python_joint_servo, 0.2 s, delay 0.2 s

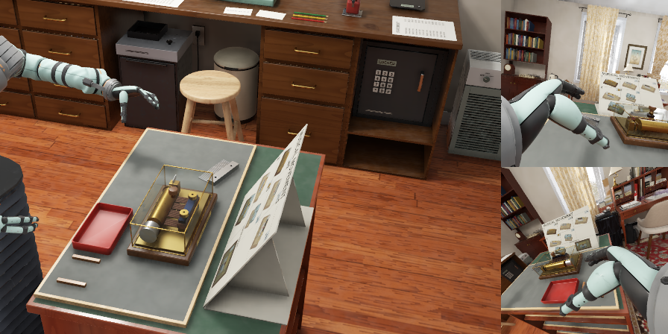R joints 17 54 -1 137 -124 62 -121, 408 -131 1012, -6 91 -42, 99 1 -11, 81, tips 13 -10 103, 18 89 104, 3 90 105. L joints -37 45 31 133 81 -12 38, 362 414 963, 70 -58 -42, -72 -58 -40, 81, tips 13 10 103, 18 -89 104, 3 -89 105. Torso joints 209. Base. Camera 1271 -872 1894, -32 75 -58, 91 42 4
right.servo_j([0.305, 0.946, -0.022, 2.398, -2.166, 1.089, -2.109])
right.gripper.move(0.081)
right.move_thumb(0.013, -0.010, 0.103)
right.move_index(0.018, 0.089, 0.104)
right.move_middle(0.003, 0.090, 0.105)
left.servo_j([-0.653, 0.791, 0.548, 2.321, 1.417, -0.207, 0.658])
left.gripper.move(0.081)
left.move_thumb(0.013, 0.010, 0.103)
left.move_index(0.018, -0.089, 0.104)
left.move_middle(0.003, -0.089, 0.105)
torso.move(0.209)
base.move(0.000, 0.000, 0.000)

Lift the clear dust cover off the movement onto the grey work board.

right.servo_j([0.291, 0.946, -0.006, 2.352, -2.108, 1.071, -2.164])
left.servo_j([-0.599, 0.742, 0.552, 2.336, 1.331, -0.298, 0.752])
base.move(0.042, -0.075, -0.116)
